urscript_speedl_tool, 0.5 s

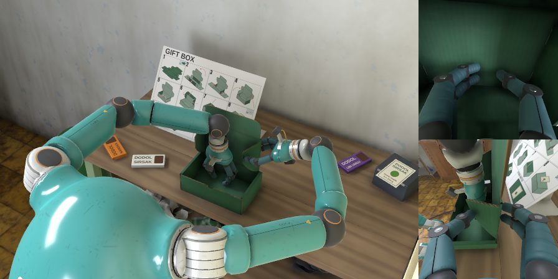R 136 1116 1241, -77 46 43, 49 1 87, 44, tips 0 -32 146, 12 30 147, -12 30 147. L 35 1252 1270, 4 100 6, -87 1 49, 29, tips 0 23 146, 12 -22 147, -12 -23 147. Base. Camera 2032, 0 65 76, 100 0 0

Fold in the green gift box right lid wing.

speedl(in_tool([0.003, 0.007, 0.005, 0.00, 0.02, -0.01]), a=5) # right
rq_move(177) # right
set_thumb([0.000, -0.001, -0.002]) # right
set_index([0.000, -0.011, 0.000]) # right
set_middle([0.000, -0.011, 0.000]) # right
speedl(in_tool([0.000, 0.000, 0.000, 0.00, 0.00, 0.00]), a=5) # left
rq_move(183) # left
set_thumb([0.000, 0.000, 0.000]) # left
set_index([0.000, -0.002, 0.000]) # left
set_middle([0.000, 0.000, 0.000]) # left
set_base([0.000, 0.000, 0.000])
